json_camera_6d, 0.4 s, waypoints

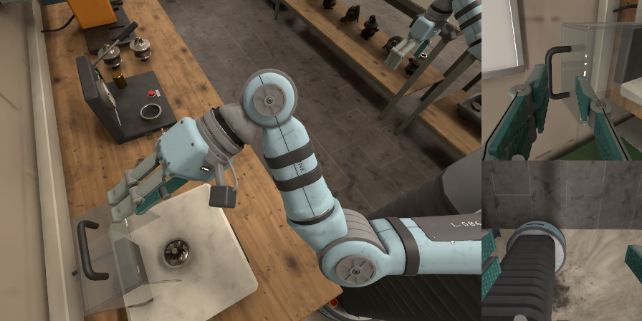R 574 -351 808, -3 51 86, 89 -37 26, 120. L -150 59 321, -78 58 23, 43 24 87, 28. Camera 1620, 3 -51 -86
{"right": {"position": [0.574, -0.351, 0.808], "rotation": [-0.455, -0.771, 0.445, 0.890, -0.375, 0.261], "gripper": 0.120}, "left": {"position": [-0.150, 0.059, 0.321], "rotation": [-0.449, -0.783, 0.430, 0.427, 0.235, 0.873], "gripper": 0.028}}

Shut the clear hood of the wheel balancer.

{"right": {"position": [0.574, -0.351, 0.808], "rotation": [-0.455, -0.772, 0.444, 0.890, -0.375, 0.260], "gripper": 0.120}, "left": {"position": [-0.157, 0.075, 0.290], "rotation": [-0.457, -0.771, 0.443, 0.392, 0.272, 0.879], "gripper": 0.028}}
